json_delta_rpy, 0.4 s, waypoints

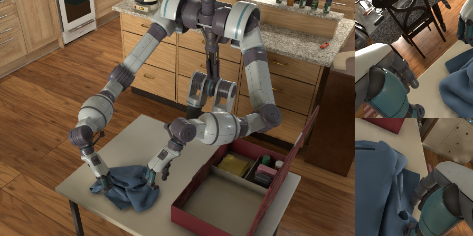R 871 -62 53, -1 0 -100, 38 92 -1, 36, tips 21 30 153, 30 86 154, 6 87 154. L 809 203 171, 0 0 -100, -97 26 0, 34, tips 21 -31 153, 30 -85 155, 6 -85 155. Base. Camera 1746 852 1360, -68 -41 -60, -52 85 1

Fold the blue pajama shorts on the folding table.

{"right": {"position": {"x": 2.4, "y": -14.5, "z": 50.7}, "rotation": {"roll": 0.2, "pitch": -0.5, "yaw": -7.9}, "grip": 0.30, "thumb": {"thumb_x": 0.1, "thumb_y": -0.4, "thumb_z": -0.2}, "middle": {"middle_x": 0.0, "middle_y": -0.1, "middle_z": 0.0}}, "left": {"position": {"x": -0.1, "y": -0.1, "z": 0.4}, "grip": 0.28, "thumb": {"thumb_x": 0.2, "thumb_y": 0.1, "thumb_z": 0.0}, "index": {"index_x": 0.0, "index_y": -0.1, "index_z": 0.0}, "middle": {"middle_x": 0.0, "middle_y": 0.1, "middle_z": 0.0}}, "base": {"forward": -0.1, "left": 0.1, "turn_left": 0.0}}
